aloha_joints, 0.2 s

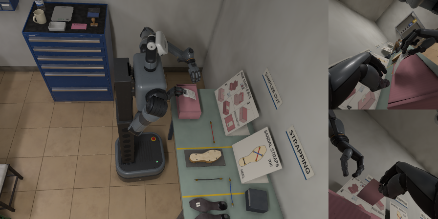R joints -26 -1 -71 94 37 74 -75, 329 104 159, 98 -9 -17, 17 -2 99, 0, tips 17 40 122, 24 53 124, 6 54 123, -14 42 56. L joints 1 75 -32 102 -29 54 71, 427 205 166, 10 -54 -83, -13 82 -55, 18, tips 17 -30 124, 25 -64 124, 6 -64 125, -14 -64 121. Torso joints 742. Base. Camera -114 -969 1543, 16 55 -82, 98 -16 9
[0.017, 1.318, -0.564, 1.772, -0.500, 0.945, 1.232, 0.18, 0.017, -0.030, 0.124, 0.025, -0.064, 0.124, 0.006, -0.064, 0.125, -0.014, -0.064, 0.121, -0.450, -0.019, -1.241, 1.634, 0.637, 1.286, -1.311, 0.00, 0.017, 0.040, 0.122, 0.024, 0.053, 0.124, 0.006, 0.054, 0.123, -0.014, 0.042, 0.056, 0.742, 0.000, 0.000, 0.000]

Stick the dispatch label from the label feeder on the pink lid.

[0.020, 1.313, -0.569, 1.772, -0.504, 0.941, 1.234, 0.19, 0.017, -0.030, 0.124, 0.025, -0.064, 0.125, 0.006, -0.065, 0.124, -0.014, -0.064, 0.121, -0.414, -0.028, -1.237, 1.588, 0.678, 1.326, -1.312, 0.00, 0.017, 0.042, 0.122, 0.024, 0.051, 0.123, 0.006, 0.053, 0.122, -0.013, 0.042, 0.056, 0.743, 0.000, 0.000, 0.000]
